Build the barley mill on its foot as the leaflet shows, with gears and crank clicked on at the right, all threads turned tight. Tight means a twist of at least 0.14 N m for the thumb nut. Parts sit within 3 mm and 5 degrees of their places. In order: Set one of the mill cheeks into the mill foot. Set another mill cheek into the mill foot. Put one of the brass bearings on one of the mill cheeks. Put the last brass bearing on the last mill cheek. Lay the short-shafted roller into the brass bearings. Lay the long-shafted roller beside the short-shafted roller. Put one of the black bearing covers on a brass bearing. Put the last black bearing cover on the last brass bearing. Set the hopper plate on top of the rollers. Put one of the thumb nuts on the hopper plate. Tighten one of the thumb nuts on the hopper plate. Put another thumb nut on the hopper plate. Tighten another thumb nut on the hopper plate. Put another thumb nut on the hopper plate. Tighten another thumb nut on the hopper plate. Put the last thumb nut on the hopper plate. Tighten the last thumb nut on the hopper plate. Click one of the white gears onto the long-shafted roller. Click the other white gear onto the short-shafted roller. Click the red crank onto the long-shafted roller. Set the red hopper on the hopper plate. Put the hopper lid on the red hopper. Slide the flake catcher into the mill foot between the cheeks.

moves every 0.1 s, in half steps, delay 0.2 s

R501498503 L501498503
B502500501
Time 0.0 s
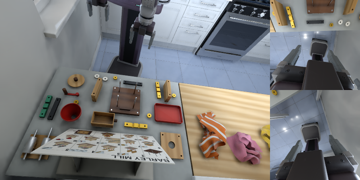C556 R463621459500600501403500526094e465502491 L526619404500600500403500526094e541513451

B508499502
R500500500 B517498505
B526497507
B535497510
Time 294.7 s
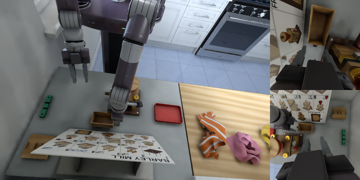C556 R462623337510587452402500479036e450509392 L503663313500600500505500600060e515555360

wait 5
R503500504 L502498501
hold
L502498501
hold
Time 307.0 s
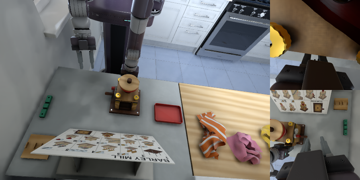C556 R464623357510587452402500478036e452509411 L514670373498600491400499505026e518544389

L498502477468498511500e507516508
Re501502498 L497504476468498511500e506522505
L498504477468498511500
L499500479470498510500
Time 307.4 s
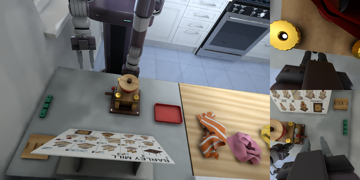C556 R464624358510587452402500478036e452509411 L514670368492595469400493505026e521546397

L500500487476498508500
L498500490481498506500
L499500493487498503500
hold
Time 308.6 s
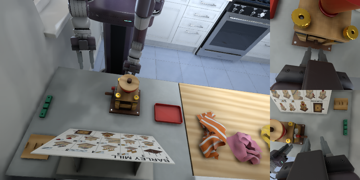C556 R464623357510587452402500478036e452509411 L514664371486584447401487505026e522548401

L502456539
L501472525
L500486513
hold
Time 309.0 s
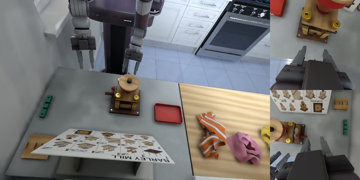C556 R464623358510587452402500478036e452509410 L514653381486584447401487505059e521536408

hold
hold
hold
hold
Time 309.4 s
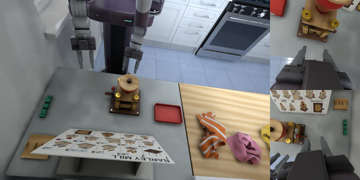C556 R464623357510587452402500478036e452509410 L514652382486584447401487505059e521535410

hold
hold
hold
hold
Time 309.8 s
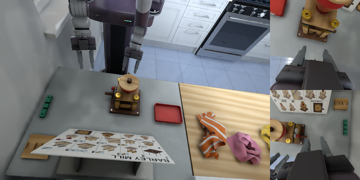C556 R464623358510587452402500478036e452509410 L514652382486584447401487505059e521535410

done
